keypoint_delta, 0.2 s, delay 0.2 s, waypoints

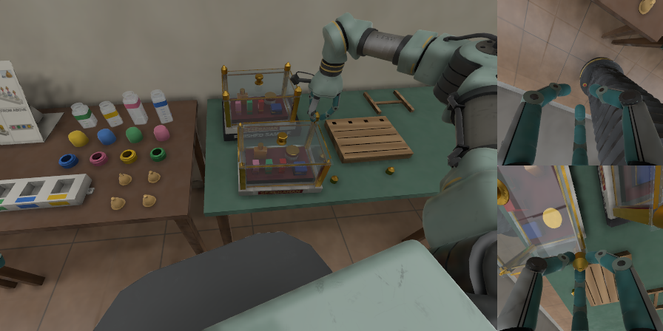R 223 451 564, 0 100 0, 67 0 74, 19, tips 0 -17 146, 16 9 146, -15 8 146. L -418 366 66, 0 100 0, 46 0 89, 34, tips 0 25 146, 21 -13 147, -22 -13 147. Base. Camera 638, 0 79 62, 100 0 0

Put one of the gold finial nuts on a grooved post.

R501511500510501509492501489t500511495i486493493m515493492 L500500500t500500500i500500500m500500500 B500501500
